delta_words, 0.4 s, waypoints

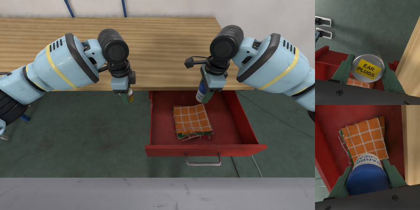R 183 399 335, -1 100 0, -2 0 100, 58. L -122 408 333, 0 100 -1, 0 1 100, 52. Base. Head 0 55. Camera 1276, 0 82 57, 100 0 0

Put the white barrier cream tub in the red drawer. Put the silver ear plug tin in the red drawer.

R up 1 close 3 L right 0 tipaway 0 close 5 B490450500
